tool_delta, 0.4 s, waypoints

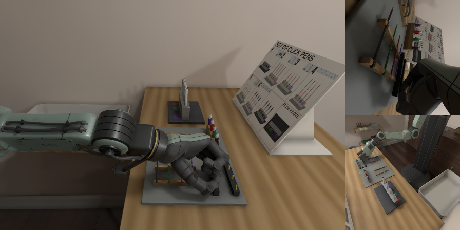R 116 374 419, 70 60 -39, 53 -8 84, 0, tips 22 47 129, 25 64 131, 8 52 90, -13 49 80. Camera 1225, 1 43 90, 100 -3 0

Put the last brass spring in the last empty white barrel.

R482502487500500500501t501505497i501494497m500500494r500500495
